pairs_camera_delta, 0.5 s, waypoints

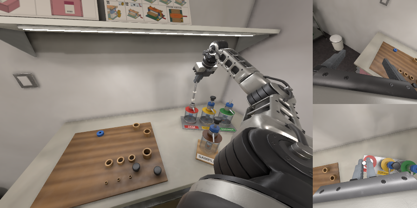R 253 -147 651, -13 50 85, 97 -11 21, 10. L -470 175 97, -49 15 86, 81 -29 51, 110. Base. Head -48 29. Camera 1369, 0 -88 -48

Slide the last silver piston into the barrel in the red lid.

R: position x=+7 y=+8 z=+10 rotation rx=+0.3 ry=+0.2 rz=-0.2 grip=-10 | L: position x=+0 y=+0 z=+0 | base forward=+0 left=+0 turn_left=+0.0
